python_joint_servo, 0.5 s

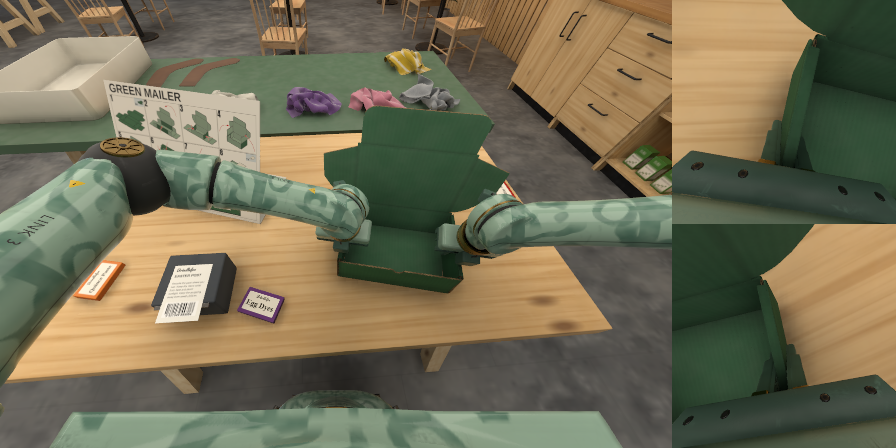R joints 98 57 -119 124 71 -76 112, 447 -264 41, 33 -6 -94, -17 -99 0, 9. L joints 90 8 -110 93 81 -79 109, 486 -22 20, 32 -5 -95, -17 -99 0, 9. Torso joints 285. Base. Head 0 53. Camera 159 0 531, 60 0 -80, 0 -100 0
right.servo_j([1.712, 0.988, -2.083, 2.166, 1.232, -1.327, 1.960])
right.gripper.move(0.009)
left.servo_j([1.576, 0.134, -1.922, 1.622, 1.418, -1.385, 1.908])
left.gripper.move(0.009)
torso.move(0.285)
base.move(0.000, 0.000, 0.000)
head.move(-0.001, 0.932)

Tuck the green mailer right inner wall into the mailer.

right.servo_j([1.707, 0.991, -2.084, 2.158, 1.224, -1.314, 1.950])
right.gripper.move(0.008)
left.servo_j([1.555, 0.132, -1.940, 1.614, 1.365, -1.373, 1.925])
left.gripper.move(0.008)
torso.move(0.284)
head.move(-0.003, 0.930)
